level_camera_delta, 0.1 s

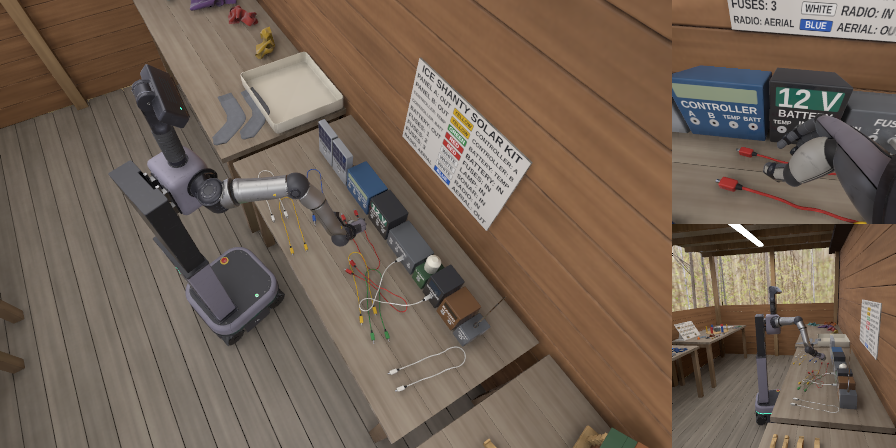R 97 1455 894, -15 72 68, 98 0 22, 14, tips 12 21 105, 13 58 106, 6 36 62, -9 34 55. Base. Camera 2340, 1 86 52, 100 -1 0

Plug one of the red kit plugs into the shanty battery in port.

R503505506500500500499t500500500i500500500m500500500r500500500 B500500500
